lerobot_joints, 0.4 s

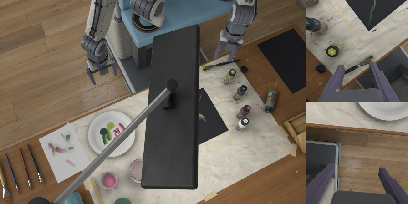R joints 61 13 135 0 32 -61, 420 -441 864, 0 0 -100, 0 -100 0, 80. L joints -31 9 130 1 36 -3, 560 15 905, 7 -5 -100, -55 -83 0, 45. Torso joints 625. Camera 956 -507 1903, -32 17 -93, 44 90 2
{"right_j1.pos": 61.3, "right_j2.pos": 13.0, "right_j3.pos": 135.2, "right_j4.pos": 0.0, "right_j5.pos": 31.8, "right_j6.pos": -61.4, "right_grip.pos": 100, "left_j1.pos": -30.9, "left_j2.pos": 9.1, "left_j3.pos": 129.8, "left_j4.pos": 0.8, "left_j5.pos": 35.9, "left_j6.pos": -3.4, "left_grip.pos": 56, "t1.pos": 624.6}

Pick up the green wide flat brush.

{"right_j1.pos": 61.3, "right_j2.pos": 13.0, "right_j3.pos": 135.3, "right_j4.pos": 0.0, "right_j5.pos": 31.7, "right_j6.pos": -61.4, "right_grip.pos": 100, "left_j1.pos": -23.2, "left_j2.pos": 7.8, "left_j3.pos": 137.5, "left_j4.pos": 8.5, "left_j5.pos": 28.2, "left_j6.pos": -38.0, "left_grip.pos": 56, "t1.pos": 624.5}
